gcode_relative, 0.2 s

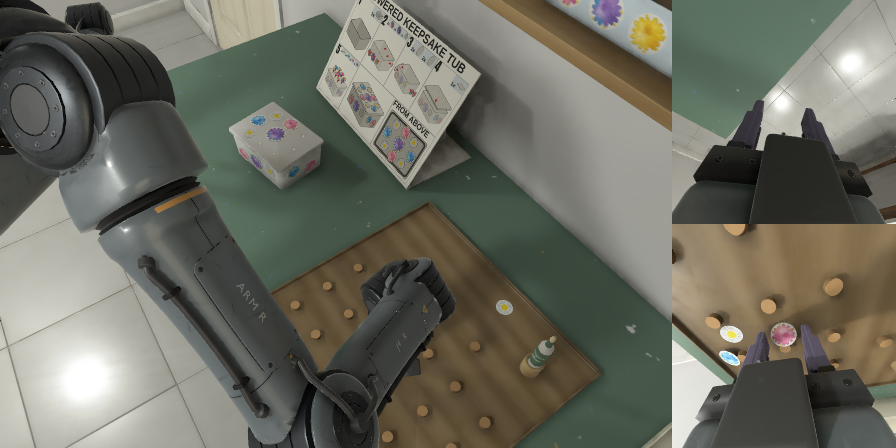R 183 -495 29, -7 -10 -99, 78 -62 0, 48. L 448 223 155, 1 0 -100, -100 4 -1, 56. Base. Camera -177 -557 923, 54 24 -81, 39 -92 -1

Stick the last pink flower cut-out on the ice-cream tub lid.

T1 G91 G1 X-1.0 Y-0.3 Z-7.9 A-0.2 B0.0 C0.1 S47.7
